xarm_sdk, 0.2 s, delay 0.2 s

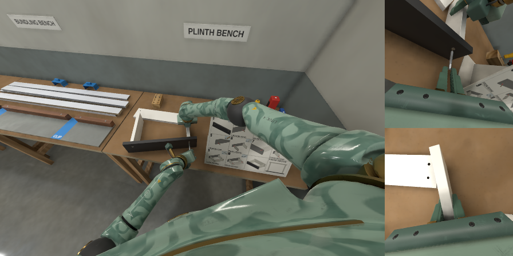R 619 -174 52, 38 -9 -92, -24 -97 0, 18. L 419 -125 61, 56 -54 -63, -21 -83 52, 9. Base. Head -20 51. Camera 102 -26 674, 59 -21 -78, -33 -94 0
right.set_servo_cartesian([618.7, -174.1, 51.8, -179.8, -23.2, -14.1])
right.set_gripper_position(137)
left.set_servo_cartesian([418.8, -125.0, 61.4, 140.3, -35.5, 11.2])
left.set_gripper_position(66)
base.move(0.0, 0.0, 0.0)
head.move(-19.5, 50.9)

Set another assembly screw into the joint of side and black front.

right.set_servo_cartesian([618.3, -173.8, 51.4, -179.6, -22.2, -14.2])
right.set_gripper_position(0)
left.set_servo_cartesian([422.2, -126.3, 63.7, 140.3, -35.5, 11.2])
left.set_gripper_position(0)
base.move(0.1, 0.0, 0.0)
